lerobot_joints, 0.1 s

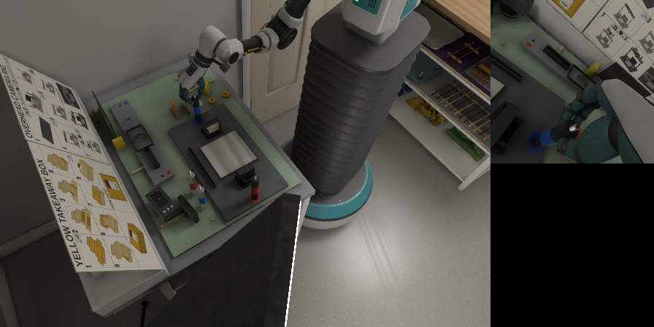R joints 14 16 101 7 -79 15, 507 -335 951, 0 0 -100, 97 -22 0, 20, tips 15 28 125, 24 63 125, 6 62 126, -10 43 56, -22 42 51. Torso joints 448. Base. Camera 1028 409 1948, -38 -36 -85, -68 73 -1
{"j1.pos": 13.8, "j2.pos": 15.7, "j3.pos": 101.4, "j4.pos": 6.9, "j5.pos": -79.0, "j6.pos": 15.0, "grip.pos": 20, "thumb_x.pos": 14.8, "thumb_y.pos": 28.0, "thumb_z.pos": 124.5, "index_x.pos": 23.9, "index_y.pos": 63.2, "index_z.pos": 125.3, "middle_x.pos": 6.1, "middle_y.pos": 61.9, "middle_z.pos": 125.9, "ring_x.pos": -9.8, "ring_y.pos": 42.7, "ring_z.pos": 55.7, "little_x.pos": -22.2, "little_y.pos": 42.1, "little_z.pos": 51.0, "t1.pos": 447.5, "forward.pos": 0.0, "left.pos": 0.0, "turn_left.pos": 0.0}

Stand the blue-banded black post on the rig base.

{"j1.pos": 14.1, "j2.pos": 14.3, "j3.pos": 101.1, "j4.pos": 3.6, "j5.pos": -79.6, "j6.pos": 17.8, "grip.pos": 5, "thumb_x.pos": 15.2, "thumb_y.pos": 30.8, "thumb_z.pos": 124.1, "index_x.pos": 23.7, "index_y.pos": 61.2, "index_z.pos": 124.8, "middle_x.pos": 6.1, "middle_y.pos": 59.9, "middle_z.pos": 125.2, "ring_x.pos": -10.0, "ring_y.pos": 42.1, "ring_z.pos": 56.0, "little_x.pos": -21.7, "little_y.pos": 41.7, "little_z.pos": 51.4, "t1.pos": 447.5, "forward.pos": 0.0, "left.pos": 0.0, "turn_left.pos": 0.0}
